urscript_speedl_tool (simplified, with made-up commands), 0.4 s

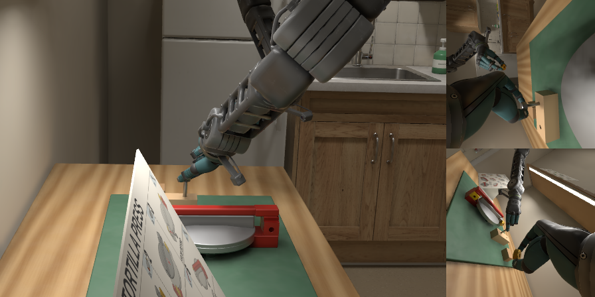R 31 368 1484, -60 77 -21, -35 -49 -80, 11, tips 16 28 124, 16 62 125, 7 45 63, -10 43 55. L -56 400 1309, -69 62 38, -47 1 -88, 6, tips 16 -31 124, 19 -60 126, 7 -44 65, -10 -42 57. Base. Camera 496, 1 25 97, 100 -4 0

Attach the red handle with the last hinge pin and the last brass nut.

right: speedl(in_tool([0.000, 0.000, 0.000, 0.00, 0.00, 0.00]), a=5)
right: rq_move(255)
right: set_thumb([0.000, 0.000, 0.000])
right: set_index([0.000, 0.000, 0.000])
right: set_middle([0.000, 0.000, 0.000])
right: set_ring([0.000, 0.000, 0.000])
left: speedl(in_tool([-0.072, 0.007, -0.077, -0.03, 0.06, -0.15]), a=5)
left: rq_move(255)
left: set_thumb([0.002, -0.002, -0.002])
left: set_index([0.000, 0.000, 0.000])
left: set_middle([0.000, -0.003, -0.002])
left: set_ring([0.000, -0.002, -0.003])
set_base([0.000, 0.000, 0.000])
